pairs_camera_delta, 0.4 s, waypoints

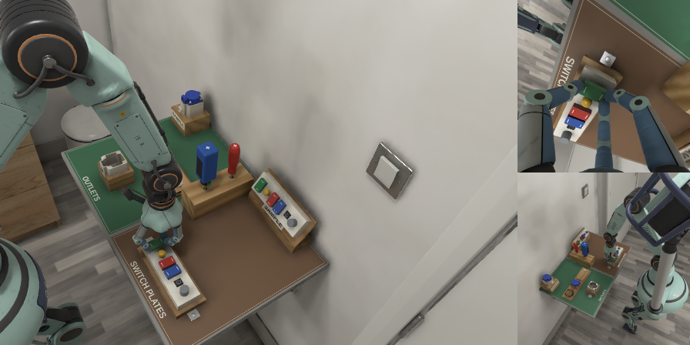R -232 161 1044, -14 67 73, 81 -35 47, 25, tips 0 -42 147, 8 6 147, -8 6 146. Base. Camera 1776, 14 -66 -74

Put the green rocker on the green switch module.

position x=-1 y=+2 z=+3 rotation rx=-0.1 ry=+0.1 rz=-0.2 grip=-14 thumb thumb_x=+0 thumb_y=+11 thumb_z=-2 index index_x=-4 index_y=-6 index_z=-3 middle middle_x=+4 middle_y=-6 middle_z=-3
